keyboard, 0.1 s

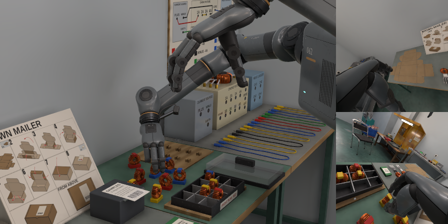R -18 589 1499, 11 99 -8, 2 -9 -100, 28, tips 17 25 124, 26 69 124, 6 70 124, -13 40 66. L 72 184 870, 0 100 0, 99 0 14, 96, tips 17 13 122, 29 -106 123, 6 -107 125, -18 -107 121. Base. Camera 687, 0 27 96, 100 -1 0

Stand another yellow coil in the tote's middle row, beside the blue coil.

R> a17 f2 s1 e7 j1 x1
